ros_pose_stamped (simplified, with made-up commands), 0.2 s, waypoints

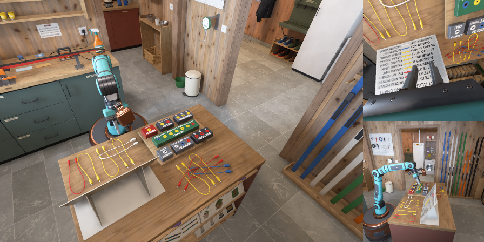R 783 141 303, 34 13 -93, -35 94 0, 30. Base. Camera 1488 242 979, -71 19 -67, 23 97 4
pose: {position: {x: 0.7827, y: 0.1412, z: 0.3028}, orientation: {x: -0.174, y: 0.968, z: 0.033, w: 0.179}}
gripper: {position: 0.0296}
base: {forward: 0.0000, left: 0.0000, turn_left: 0.000}

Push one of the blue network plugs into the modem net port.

pose: {position: {x: 0.8084, y: 0.2186, z: 0.2771}, orientation: {x: -0.278, y: 0.911, z: 0.090, w: 0.292}}
